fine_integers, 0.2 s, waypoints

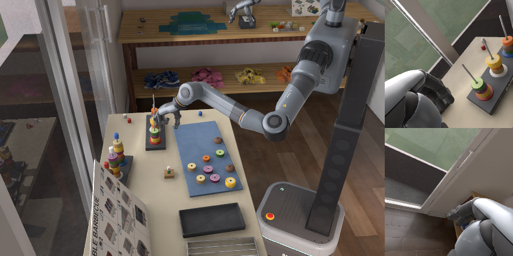R 542 -270 393, 0 0 -100, 100 0 0, 96, tips 17 -13 122, 29 106 123, 6 107 125, -18 107 121. L 571 463 184, 0 0 -100, -98 -19 0, 47, tips 17 -15 124, 26 -78 125, 6 -78 125, -13 -40 67. Base. Camera -119 1554 1121, 37 -71 -60, -89 -46 -1
54208,-27019,39307,-22199,-22208,5,9600,1684,-1269,12194,2906,10596,12350,560,10699,12461,-1797,10679,12108,57142,46329,18404,-24186,20016,-33,4655,1660,-1537,12361,2641,-7841,12480,560,-7842,12506,-1310,-4014,6667,0,0,0

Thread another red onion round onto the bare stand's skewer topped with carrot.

54192,-27054,39311,-22206,-22213,0,9600,1682,-1266,12195,2905,10593,12350,560,10697,12462,-1797,10676,12109,52509,47231,16384,-24605,19632,20,4670,1668,-1516,12361,2628,-7848,12477,560,-7847,12502,-1311,-4004,6700,-3,1,-2
